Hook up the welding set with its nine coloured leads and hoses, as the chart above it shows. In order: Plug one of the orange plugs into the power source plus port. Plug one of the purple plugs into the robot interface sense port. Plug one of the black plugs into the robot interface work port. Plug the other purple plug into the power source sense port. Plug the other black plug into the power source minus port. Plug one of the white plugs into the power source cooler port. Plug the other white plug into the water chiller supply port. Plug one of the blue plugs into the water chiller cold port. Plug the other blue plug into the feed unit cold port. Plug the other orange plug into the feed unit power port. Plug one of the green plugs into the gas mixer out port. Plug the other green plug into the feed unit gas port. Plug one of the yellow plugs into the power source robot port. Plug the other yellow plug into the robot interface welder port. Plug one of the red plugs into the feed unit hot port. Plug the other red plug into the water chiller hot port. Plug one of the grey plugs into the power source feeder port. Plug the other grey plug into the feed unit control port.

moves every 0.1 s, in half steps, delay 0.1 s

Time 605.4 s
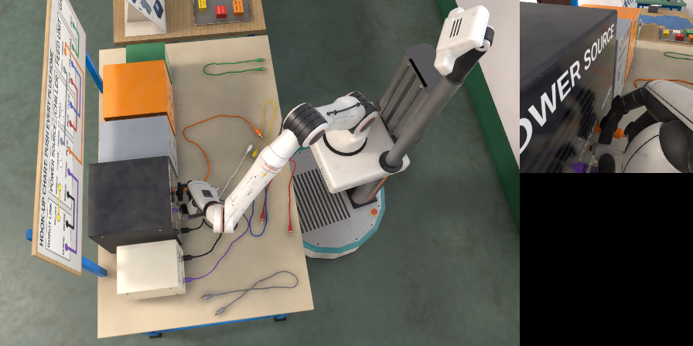C568 R439896382447585494488500599000t524552653i534581657m509564589r485560579l469559572e541777403

hold
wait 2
R502498502500500500500
hold
hold
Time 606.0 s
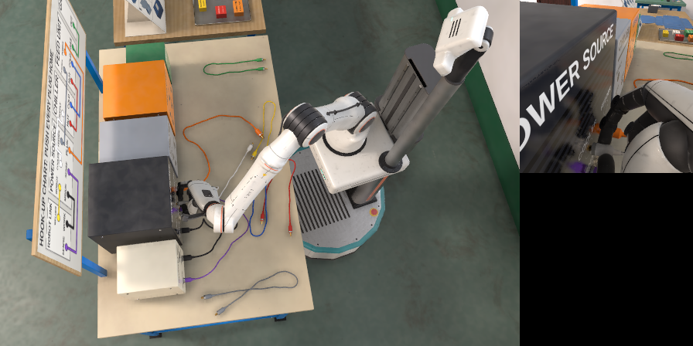C568 R439896382447585494488500599000t524552653i534581657m509564589r485560579l469559572e541776403

hold
hold
R502498502500500500500
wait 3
R502498500t502510495i495488493
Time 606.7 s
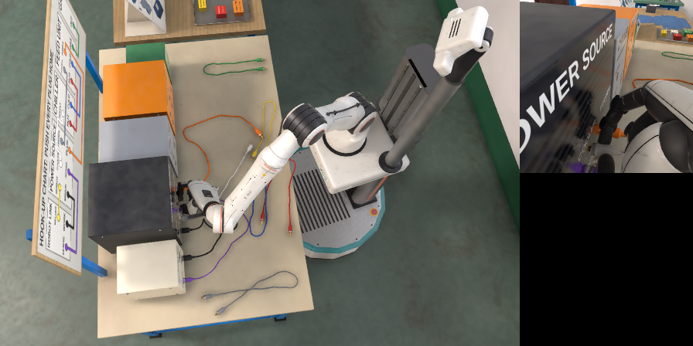C568 R439896382447585494489500599000t524552653i534581657m509564589r485560579l469559572e540777403

R502496498500496500500t500502499i498498499
R503494496t500499500i501500500
R502496498498496500500t501499500i503501500
Rt500498500i501501500
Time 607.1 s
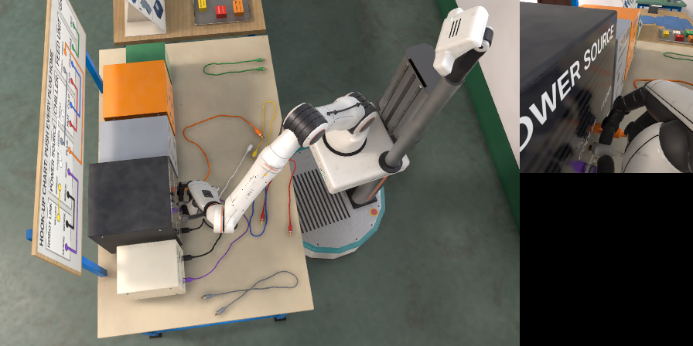C568 R439896381448585494487500599002t524550653i534583658m509564589r485560579l469559572e541776403

Rt500498499i501501499
Rt500492500i497507499m500498507r500497504l500499502
Rt500493501i493509499m500499508r500497509l501497508
Rt500495501i491507499m500499508r500497509l501498505
